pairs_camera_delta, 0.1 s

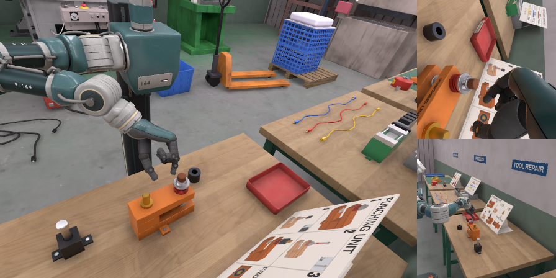R -108 80 537, 16 98 13, 85 -20 48, 19, tips 15 23 124, 16 70 125, 7 44 74, -10 40 66, -21 39 59. Base. Camera 593, 14 -78 -61

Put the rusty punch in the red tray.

position x=+30 y=-6 z=+24 rotation rx=+0.7 ry=-4.1 rz=-3.2 grip=-1 thumb thumb_x=+0 thumb_y=+0 thumb_z=+0 index index_x=+0 index_y=+0 index_z=+0 middle middle_x=+0 middle_y=+0 middle_z=+0 ring ring_x=+0 ring_y=+0 ring_z=-1 little little_x=+0 little_y=+0 little_z=+0 | base forward=+0 left=+0 turn_left=+0.0
